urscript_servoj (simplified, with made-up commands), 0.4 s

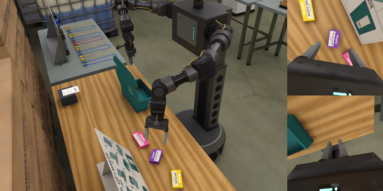R joints 104 39 -121 123 -66 -2 2, 436 -276 146, 0 -1 -100, -21 -98 1, 21. L joints 94 40 -119 70 -61 -7 -15, 651 468 116, 24 23 -94, 68 -73 0, 90. Torso joints 781. Base. Camera 1062 1253 1117, -33 -71 -62, -88 47 -7
right: servoj([1.8220, 0.6831, -2.1100, 2.1422, -1.1551, -0.0352, 0.0355])
right: rq_move(205)
left: servoj([1.6439, 0.6907, -2.0780, 1.2137, -1.0641, -0.1168, -0.2670])
left: rq_move(45)
set_torso([0.781])
set_base([0.000, 0.000, 0.0000])

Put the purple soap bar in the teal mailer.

right: servoj([1.8220, 0.6817, -2.1099, 2.1423, -1.1556, -0.0349, 0.0367])
left: servoj([1.5868, 0.6420, -2.0868, 1.0119, -1.0245, -0.0560, -0.3147])
set_base([0.000, 0.000, 0.0001])
